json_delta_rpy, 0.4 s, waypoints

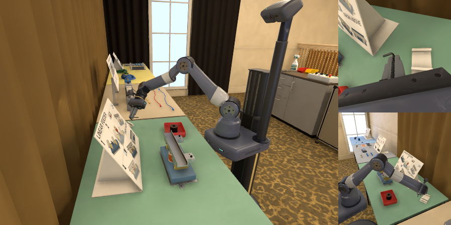R 557 -342 92, 59 46 -66, 54 -84 -10, 4. Base. Camera 894 768 586, -45 -81 -38, -88 48 2

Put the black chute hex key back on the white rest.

{"arm": {"position": {"x": 29.7, "y": -54.4, "z": -27.8}, "rotation": {"roll": -0.2, "pitch": 18.5, "yaw": -13.2}, "grip": 0.00}, "base": {"forward": 0.0, "left": -0.1, "turn_left": 0.0}}
